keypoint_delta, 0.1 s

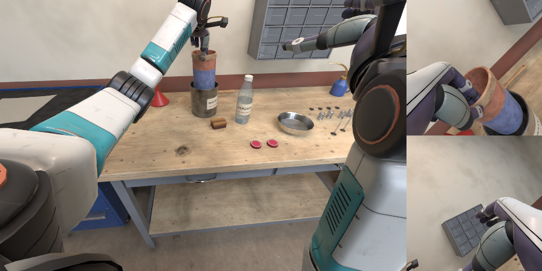R 192 28 319, -32 11 94, 84 -43 33, 93, tips 15 -10 122, 21 103 119, 4 105 123, -13 105 119, -28 102 98. L 3 169 724, 1 98 21, -9 21 -97, 0, tips 15 -38 121, 23 -53 121, 8 -52 122, -8 -29 65, -17 -31 56. Camera 453, 0 63 78, 100 0 0

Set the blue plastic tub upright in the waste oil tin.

R500500500 L500539501500499499500499499t503476488i498511495m497513492r500500499l500500500
